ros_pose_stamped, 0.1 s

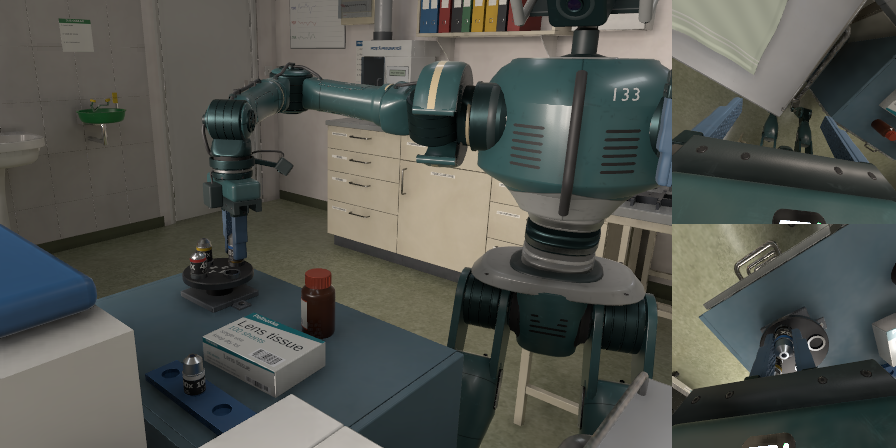R 299 -489 73, 1 0 -100, 57 82 0, 23. L 484 133 284, 0 0 -100, 0 -100 0, 110. Base. Camera 1029 -10 381, -88 -36 -30, -38 92 0
right_pose: {position: {x: 0.2990, y: -0.4886, z: 0.0727}, orientation: {x: 0.298, y: 0.955, z: -0.001, w: 0.005}}
right_gripper: {position: 0.0232}
left_pose: {position: {x: 0.4835, y: 0.1335, z: 0.2843}, orientation: {x: 1.000, y: 0.000, z: 0.000, w: 0.000}}
left_gripper: {position: 0.1100}
base: {forward: 0.0000, left: 0.0000, turn_left: 0.000}

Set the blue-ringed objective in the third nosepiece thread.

right_pose: {position: {x: 0.2989, y: -0.4887, z: 0.0717}, orientation: {x: 0.532, y: 0.847, z: 0.004, w: 0.005}}
right_gripper: {position: 0.0184}
left_pose: {position: {x: 0.4837, y: 0.1333, z: 0.2843}, orientation: {x: 1.000, y: 0.000, z: 0.000, w: 0.000}}
base: {forward: -0.0001, left: 0.0000, turn_left: 0.000}
